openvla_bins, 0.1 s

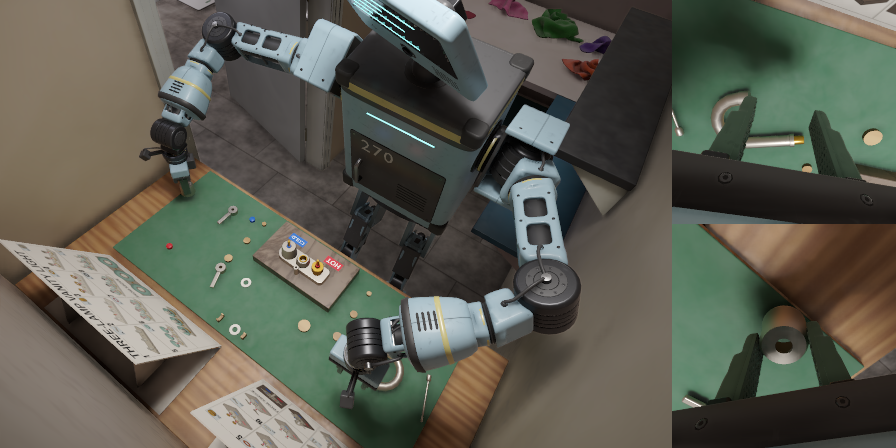R -468 -122 1282, -7 58 81, -32 -78 53, 41. L 38 330 895, -8 58 81, -84 -48 26, 50. Base. Camera 1058, 7 -58 -81

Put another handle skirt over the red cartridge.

137 127 116 128 128 128 81 128 128 128 128 128 128 115 128 128 128
